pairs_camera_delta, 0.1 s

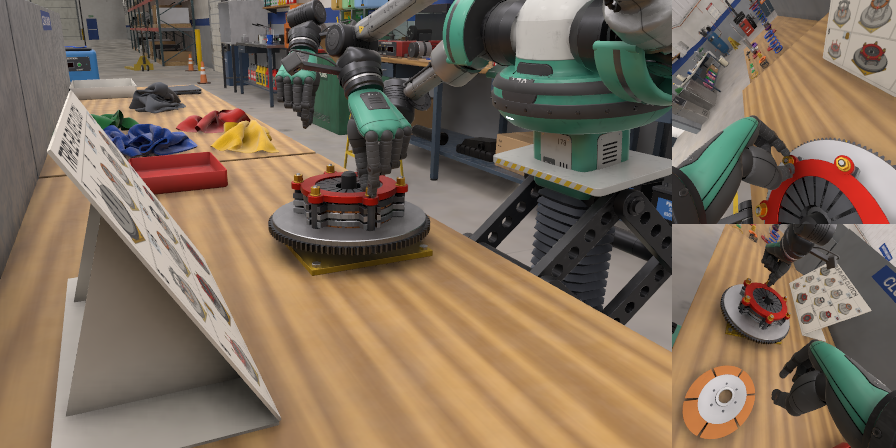R -57 -208 1148, 1 95 32, -14 32 -94, 10, tips 15 29 125, 15 64 126, 6 44 75, -10 40 66, -22 39 59. L 48 -56 842, 0 94 33, -36 -31 88, 4, tips 14 -33 124, 16 -59 126, 7 -45 62, -10 -43 56, -22 -42 51. Base. Camera 342, -1 -95 -32

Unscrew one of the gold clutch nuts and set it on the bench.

R: position x=+0 y=+0 z=+0 grip=+1 thumb thumb_x=+0 thumb_y=+0 thumb_z=+0 index index_x=+0 index_y=+0 index_z=+0 middle middle_x=+0 middle_y=+0 middle_z=+0 ring ring_x=+0 ring_y=-1 ring_z=+0 little little_x=+0 little_y=+0 little_z=+1 | L: position x=+1 y=+0 z=+1 rotation rx=+0.6 ry=+21.4 rz=+7.1 grip=+2 thumb thumb_x=+0 thumb_y=+1 thumb_z=+0 index index_x=+0 index_y=-1 index_z=+0 middle middle_x=+0 middle_y=+0 middle_z=+0 ring ring_x=+0 ring_y=+0 ring_z=+0 little little_x=+1 little_y=+0 little_z=+0 | base forward=+0 left=+0 turn_left=+0.0
